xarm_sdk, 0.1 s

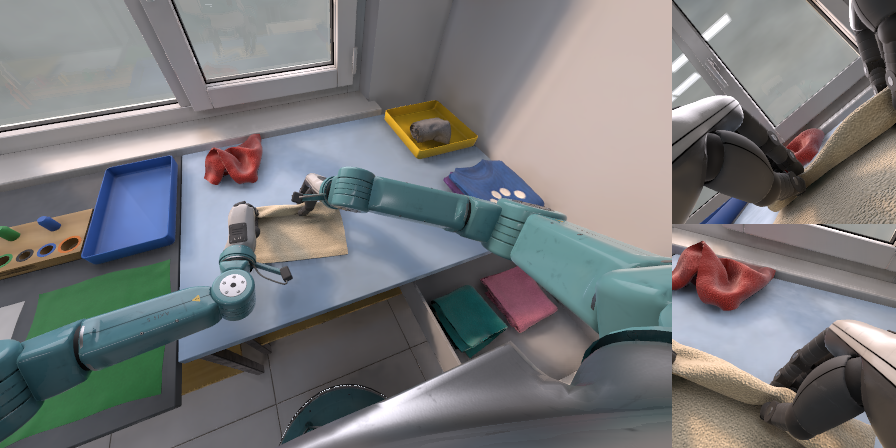R 596 -78 732, 13 45 -88, 97 -24 2, 6, tips 16 34 124, 21 53 125, 4 55 124. L 605 39 739, 72 -13 -68, -68 8 -73, 0, tips 15 -37 125, 21 -51 126, 4 -49 125. Base. Head -20 54. Camera 203 -25 1203, 55 -20 -81, -34 -94 0
right.set_servo_cartesian([595.8, -78.1, 731.8, 178.7, -28.0, 76.4])
right.set_gripper_position(49)
right.move_thumb(15.9, 33.8, 123.8)
right.move_index(20.7, 53.4, 124.8)
right.move_middle(3.7, 55.4, 124.5)
left.set_servo_cartesian([604.6, 38.6, 738.7, -132.9, -1.8, -98.7])
left.set_gripper_position(0)
left.move_thumb(14.5, -37.1, 125.2)
left.move_index(20.9, -50.6, 125.7)
left.move_middle(3.7, -49.4, 125.4)
base.move(0.0, 0.0, 0.0)
head.move(-20.1, 54.5)

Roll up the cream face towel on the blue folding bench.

right.set_servo_cartesian([595.8, -78.1, 733.6, 178.7, -28.0, 76.5])
right.set_gripper_position(0)
right.move_thumb(15.9, 42.8, 120.9)
right.move_index(20.3, 49.2, 122.3)
right.move_middle(3.9, 52.6, 123.4)
left.set_servo_cartesian([604.7, 38.8, 738.7, -132.9, -1.8, -98.7])
left.move_thumb(17.0, -57.7, 117.7)
left.move_index(20.2, -38.1, 120.6)
left.move_middle(4.7, -43.7, 122.3)
